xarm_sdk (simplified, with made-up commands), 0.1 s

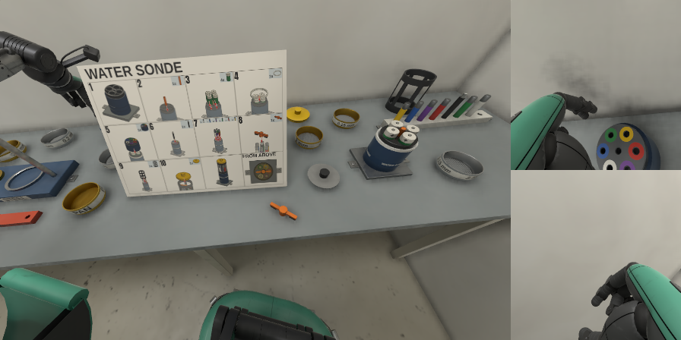R 481 -95 686, 58 0 -82, 82 -1 58, 17, tips 15 24 124, 15 70 126, 6 43 74, -10 40 66, -22 39 60. L 561 636 90, -1 1 -100, -67 -74 0, 96, tips 15 13 123, 24 -106 124, 6 -106 125, -10 -40 66, -21 -39 60. Base. Head 13 38. Camera 187 19 387, 60 18 -78, 22 -97 -5
right.set_servo_cartesian([480.9, -95.3, 685.9, 144.9, -0.3, 89.5])
right.set_gripper_position(154)
right.move_thumb(15.3, 24.1, 124.5)
right.move_index(15.4, 69.7, 125.5)
right.move_middle(6.2, 43.2, 74.2)
right.move_ring(-9.8, 39.9, 66.0)
right.move_little(-21.6, 38.9, 59.9)
left.set_servo_cartesian([561.0, 635.8, 90.0, 179.9, 0.7, -42.4])
left.set_gripper_position(850)
left.move_thumb(14.8, 12.5, 122.9)
left.move_index(24.2, -105.5, 124.2)
left.move_middle(6.2, -106.4, 125.2)
left.move_ring(-9.5, -40.1, 65.8)
left.move_little(-21.2, -39.0, 59.8)
base.move(0.0, 0.0, 0.0)
head.move(12.9, 37.8)

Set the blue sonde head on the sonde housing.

right.set_servo_cartesian([481.2, -95.4, 685.7, 144.9, -0.3, 89.5])
right.set_gripper_position(156)
right.move_thumb(15.2, 24.2, 124.5)
right.move_index(15.3, 69.9, 125.5)
right.move_middle(6.2, 43.3, 74.4)
right.move_ring(-9.9, 39.9, 65.9)
right.move_little(-21.3, 38.9, 59.9)
left.set_servo_cartesian([562.5, 630.1, 82.5, 179.9, 0.7, -42.4])
left.move_thumb(14.9, 12.6, 122.9)
left.move_index(24.1, -105.7, 124.2)
left.move_middle(6.1, -106.6, 125.1)
left.move_little(-21.0, -39.5, 59.2)
base.move(0.0, 0.1, 0.0)
